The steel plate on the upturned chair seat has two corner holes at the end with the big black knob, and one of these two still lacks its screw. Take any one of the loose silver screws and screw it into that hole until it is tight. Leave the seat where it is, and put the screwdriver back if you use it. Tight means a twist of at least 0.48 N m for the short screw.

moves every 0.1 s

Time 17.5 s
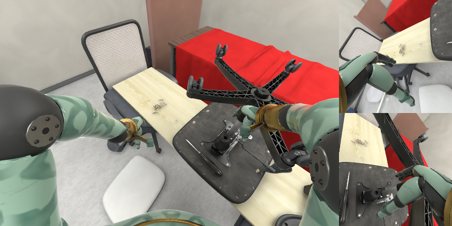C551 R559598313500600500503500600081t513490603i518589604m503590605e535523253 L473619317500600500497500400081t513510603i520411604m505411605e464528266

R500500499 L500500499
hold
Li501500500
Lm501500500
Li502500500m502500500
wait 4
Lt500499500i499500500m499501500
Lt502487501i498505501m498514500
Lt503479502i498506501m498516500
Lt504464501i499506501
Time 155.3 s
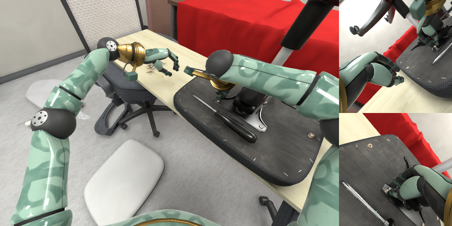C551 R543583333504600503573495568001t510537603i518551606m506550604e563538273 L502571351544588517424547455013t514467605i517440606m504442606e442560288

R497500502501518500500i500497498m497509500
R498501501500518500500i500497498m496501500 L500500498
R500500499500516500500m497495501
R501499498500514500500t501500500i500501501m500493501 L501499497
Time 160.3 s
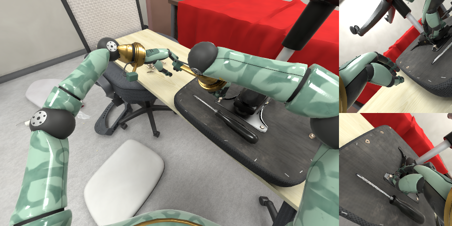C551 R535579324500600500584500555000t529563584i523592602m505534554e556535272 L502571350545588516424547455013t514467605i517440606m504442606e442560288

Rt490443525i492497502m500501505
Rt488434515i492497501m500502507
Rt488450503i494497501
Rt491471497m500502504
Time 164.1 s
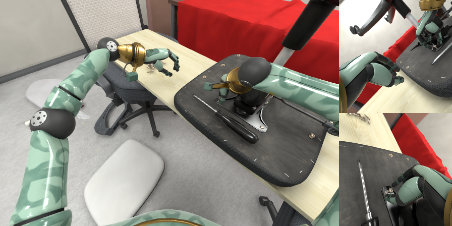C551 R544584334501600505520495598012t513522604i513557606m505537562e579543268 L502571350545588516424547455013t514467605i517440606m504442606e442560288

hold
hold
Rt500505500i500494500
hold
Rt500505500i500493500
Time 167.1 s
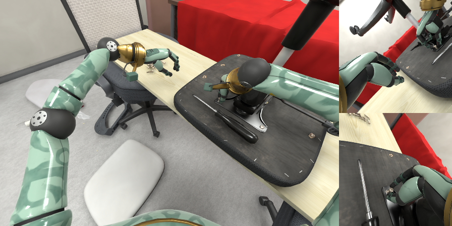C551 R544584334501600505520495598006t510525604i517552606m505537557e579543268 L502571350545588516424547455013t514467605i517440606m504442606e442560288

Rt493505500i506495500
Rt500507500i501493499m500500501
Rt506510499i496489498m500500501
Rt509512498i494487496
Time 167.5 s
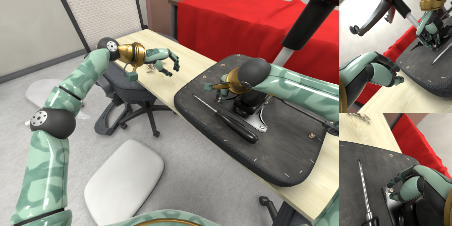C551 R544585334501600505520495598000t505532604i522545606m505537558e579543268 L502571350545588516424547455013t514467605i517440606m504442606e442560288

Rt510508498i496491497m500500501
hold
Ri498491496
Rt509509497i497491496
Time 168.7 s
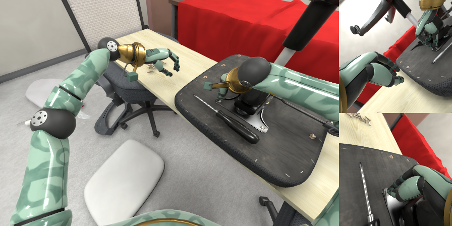C551 R544584334501600506520494598000t516533603i514545605m505537559e579543268 L503571350545588516424547455013t514467605i517440606m504442606e443560288

Rt495492501i501507501
Rt492498500i506501500
Rt490502500i509498500 L499500498
Rt490504500i508496500 L498500498
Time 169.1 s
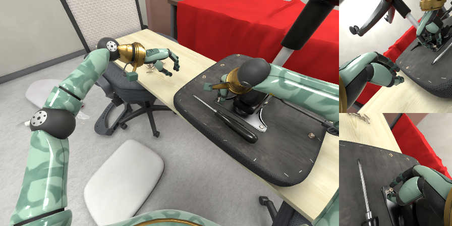C551 R544585334501600505520495598005t509526604i519551606m505537560e579543268 L502571350545588516424547455013t514467605i517440606m504442606e442560288

Rt496506500i503494499
Rt504509499i498490498
Rt509512498i495487497 L500500498
Rt511508499i496491498 L501500498
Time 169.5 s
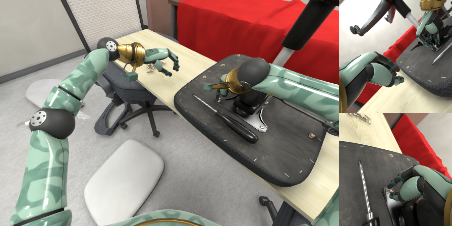C551 R544584334501600505520495598000t506532604i521544605m505537560e579543268 L502571350545588517424547455013t514467605i517440606m504442606e442560288

hold
hold
L500501499
Ri498493497
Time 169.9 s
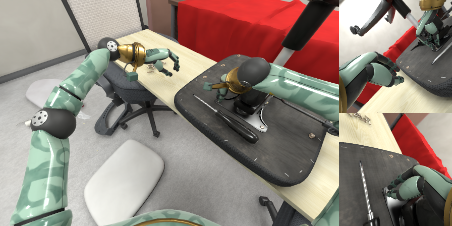C551 R544584334501600505520495598000t514531605i519542605m505537560e579543268 L502571351545588517424547455013t514467605i517440606m504442606e442560288

Rt503508497
Ri498497498
hold
Rt501508497
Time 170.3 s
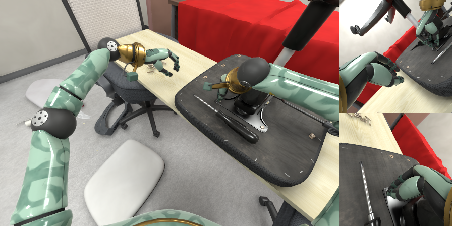C551 R544584334501600505520495598000t515532605i517540604m505537560e579543268 L503572351545588516424547455013t514467605i517440606m504442606e443560288

Rt499510497i499496498
Rt497505498i501500500
Rt493498499i503507501 L501500498
Rt492494500i504510502
Rt494494500i502510502
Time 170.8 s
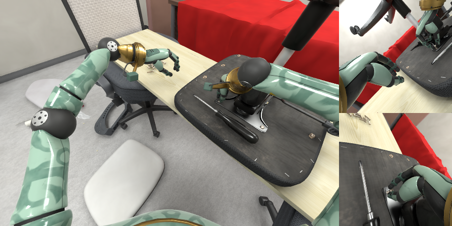C551 R544584334501600505520495598001t508529604i520547605m505537560e579543268 L503572351545588516424547455013t514467605i517440606m504442606e442560288

Rt499495500i498507501
Rt505497500i495503500
Rt506498500i494502500 L499499497
Rt499500500i501500500
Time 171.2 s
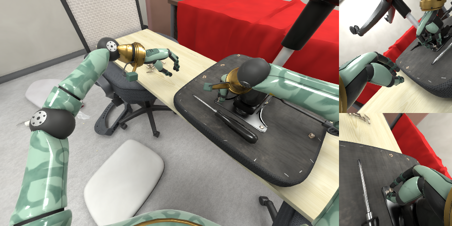C551 R544585334501600505520495598007t511525604i516552606m505537560e579543268 L502571350545588516424547455013t514467605i517440606m504442606e442560288

Rt501500500i498501500m500500502 L499500498
Ri498501499
R501500499t503502500i497498499
Rt502505500i499495500
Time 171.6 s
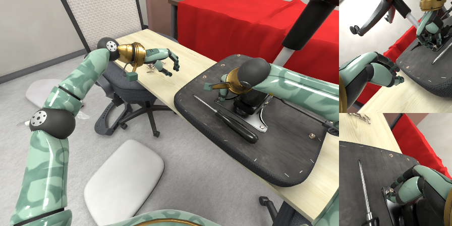C551 R544585334501600505520495598006t512526604i513552605m505537562e579543268 L502571350545588516424547455013t514467605i517440606m504442606e442560288

Rt501505500i500496500
Rt500504500i500496500
Rt500506498i501493497
Rt502517494i503482493m500500498
Rt503526487i505474486m500500497
Rt504527487i505474486
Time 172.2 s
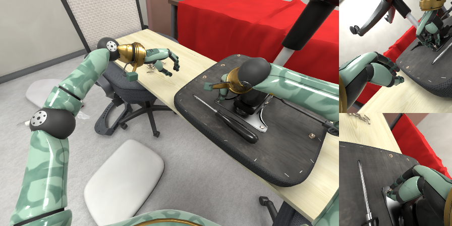C551 R544584334501600505520495598000t513530604i514547605m505537561e579543268 L502571350545588516424547455013t514467605i517440606m504442606e442560288

Rm500500497
R501504499t503520490i504478487
Rm500500497
R501500499500500500500 L500500499
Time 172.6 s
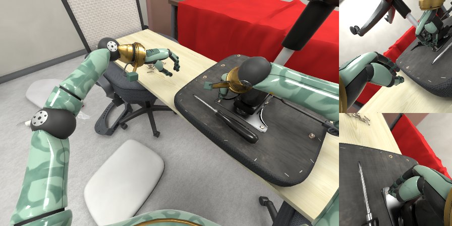C551 R544584334501600506520494598000t513536602i514543604m505537557e579543268 L503571351545588516424547455013t514467605i517440606m504442606e442560288

hold
Rt503520489m500500498
hold
L500500498
Rm500500498
hold
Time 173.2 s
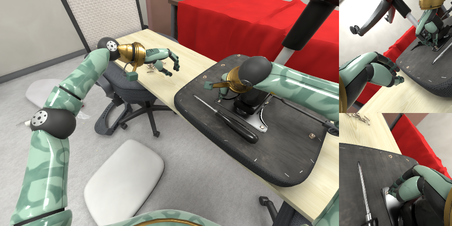C551 R544583334501600506520494598000t514536602i515542603m505537554e579543268 L502571351545588516424547455013t514467605i517440606m504442606e442560288

Rt503519489i504480488
Ri504481488m500501499
Rt502517490i504483490
Rt501507495i502493496m500500502
Rt500493500i500507501m500499506
Rt499486502i498515503m500499508
Rt499484503i498516504m500499506
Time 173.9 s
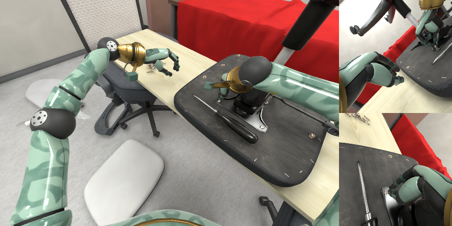C551 R544583334501600506520494598000t513531601i515547604m505537558e579543268 L502571350545588516424547455013t514467605i517440606m504442606e442560288

Rt499489503i498513503m500500505
Rt500497501i499504501m500500502
R500502499t500501500i499500499
R500503498t500502500
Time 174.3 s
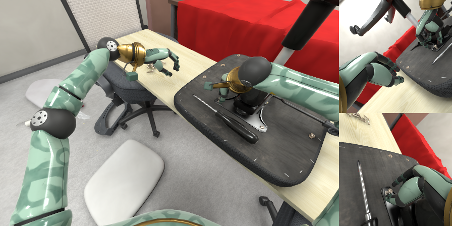C551 R544584334501600505520494598013t512522604i513558607m505537562e579543268 L502571350545588516424547455013t514467605i517440606m504442606e442560288

Rt500502500
R500501499
hold
Rt500501500
Rt500502500i500497500
Rt500502500
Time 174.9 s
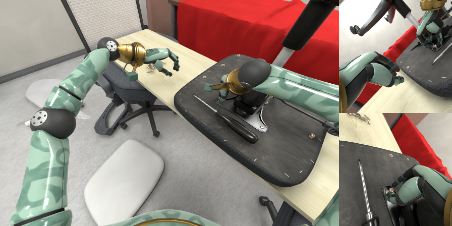C551 R544585334501600506520494598009t513524604i513556606m505537562e579543268 L502571351545588516424547455013t514467605i517440606m504442606e442560288

R499500499t500503501i500497501
Ri500497501
Rt500503500i501496500
Rt500505500i501493500
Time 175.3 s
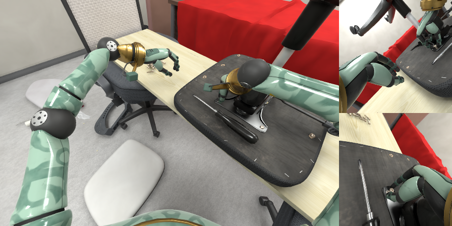C551 R544585334501600505520494598006t513527605i513553607m505537562e579543268 L502571351545588516424547455013t514467605i517440606m504442606e442560288

Rt500505500i501493500
Rt500501500i501493500
Rt501503499i501495498
Rt501508497i501491496m500500498
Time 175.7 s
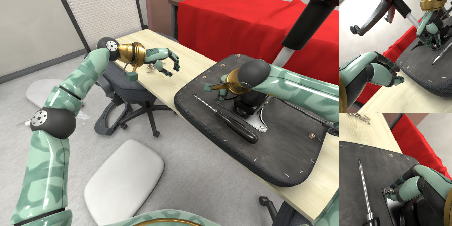C551 R544585334501600505520494598002t513528605i514549607m505537562e579543268 L502571350545588516424547455013t514467605i517440606m504442606e442560288

Rt501512496i501488495m500500497
Rt501512496
Ri502488496m500500497
Rt500507497i502491497
Rt500506498i502492498m500500497
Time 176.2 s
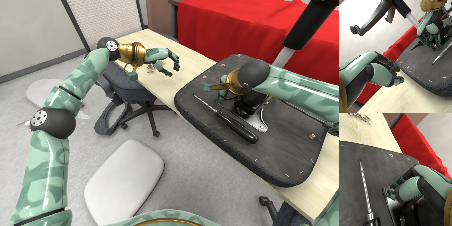C551 R544585334501600505520495598001t513529604i514548606m505537558e579543268 L502571350545588516424547455013t514467605i517440606m504442606e442560288

Rt499504499i501493498
Rt500503500m500500498
Rt500502500i500497499
Rt500498501i499502501m500500501
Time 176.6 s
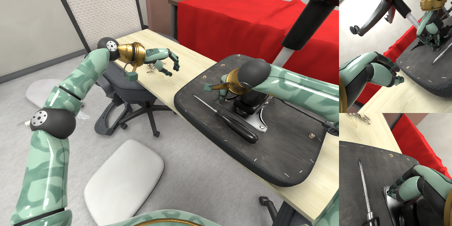C551 R544585334501600506520494598000t513533604i514543605m505537556e579543268 L502571351545588516424547455013t514467605i517440606m504442606e442560288

R500500499t500502501i500499501m500500507
Rt500503501
Rt500504500
Rt500503499i500497499m500500501
Rt500505498i501494498m500500499
Rm500500497
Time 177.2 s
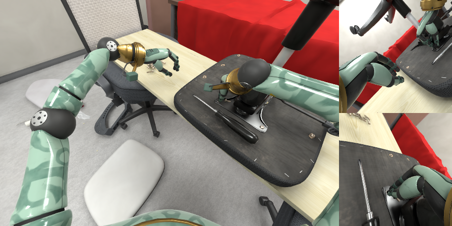C551 R544585334501600505520494598000t513534605i514543605m505537562e579543268 L502571351545588516424547455013t514467605i517440606m504442606e442560288

R499498499
R499493499m500500497
R500492499m500500498
Rm500500498
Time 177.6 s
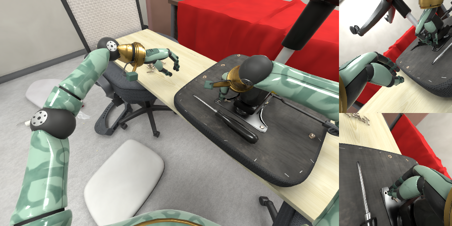C551 R544583334501600505520495598000t512534605i514543605m505537559e579543267 L502571351545588516424547455013t514467605i517440606m504442606e442560288

hold
R499500499
R500500499t500503499i500498500
Rt500493501i499511502
Rt500478503i498528503m500500502
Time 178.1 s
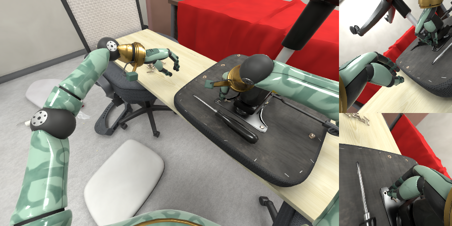C551 R544582334501600505520494598000t512531605i514546606m505537558e579543267 L502571351545588516424547455013t514467605i517440606m504442606e442560288

Rt499469502i498539500m500500504
Rt501464498i500538497m500500504
Rt501473496
Ri501514496
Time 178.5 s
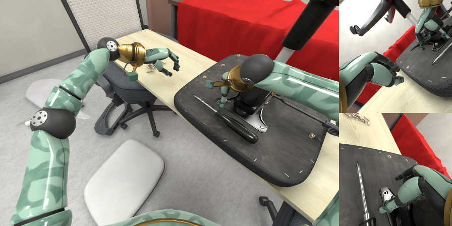C551 R544582334501600505520494598053t513495605i513583606m505537562e579543267 L502571351545588516424547455013t514467605i517440606m504442606e442560288

Rt500492498i500507498m500500501
hold
hold
hold
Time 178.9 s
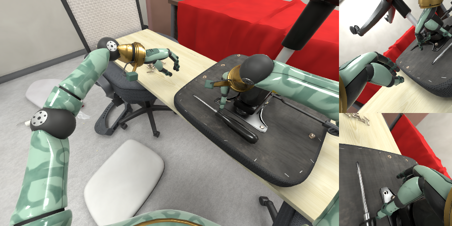C551 R544582334501600505520494598060t513490603i513589604m505537562e579543267 L502571351545588516424547455013t514467605i517440606m504442606e442560288

R500499500500500499500t500507501i500492500
R501498501499500498500t500511498i500488496
R502498500499500496500t500512494i500488493
R502499500498500495500t500512488i500488487
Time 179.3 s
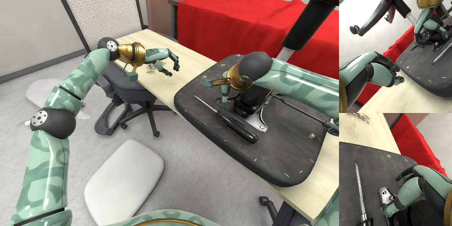C551 R545582334505600504520495598041t513502601i513575600m505537562e578542268 L502571351545588516424547455013t514467605i517440606m504442606e442560288

R502499500498500494500t500510488i500490490
R503499500498500493500t501512492i501490494
R504499499497500492500t501511496i501490498
R503500498497500491500t501510499i501488500
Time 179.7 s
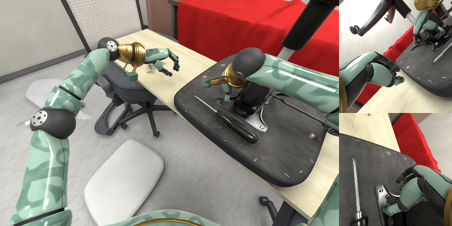C551 R547582334514599500519497598024t514513591i514564592m505537562e574541269 L502571350545588516424547455013t514467605i517440606m504442606e442560288

R503500498497500491500t501511499i501492500
R503500497497500492500i501495500
R503500497497500493500i500497500
R504500496498500493500t500500501i500499500
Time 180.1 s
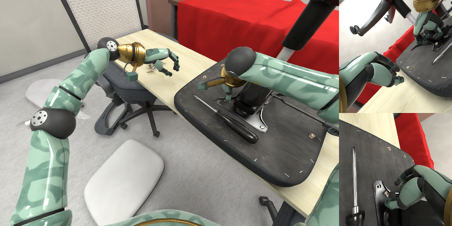C551 R549581333528596495519499598009t515524590i515555592m505537562e571540270 L502571350545588516424547455013t514467605i517440606m504442606e442560288

R503501496498500494500t499495500i500496499m500500499
R503502496498500496500t500498500i500499500m499500500
R504503496499500498500t500500499i500498499
R504503497t500504499i500497499m500500499
